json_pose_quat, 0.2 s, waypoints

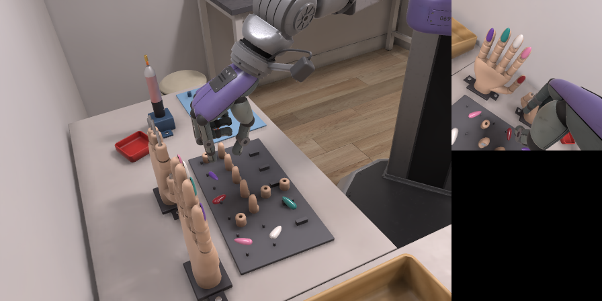R 737 -256 935, 0 0 -100, 76 -65 0, 9, tips 15 28 121, 15 68 123, 6 36 87, -9 31 78, -18 32 70. Base. Camera 1126 35 1312, -64 -47 -61, -52 85 -11
{"arm": {"position": [0.737, -0.256, 0.935], "rotation": [0.002, 0.909, 0.417, 0.000], "gripper": 0.009, "thumb": [0.015, 0.028, 0.121], "index": [0.015, 0.068, 0.123], "middle": [0.006, 0.036, 0.087], "ring": [-0.009, 0.031, 0.078], "little": [-0.018, 0.032, 0.070]}, "base": [0.000, 0.000, 0.000]}

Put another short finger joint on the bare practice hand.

{"arm": {"position": [0.754, -0.231, 0.892], "rotation": [0.002, 0.912, 0.410, 0.000], "middle": [0.006, 0.036, 0.086]}}
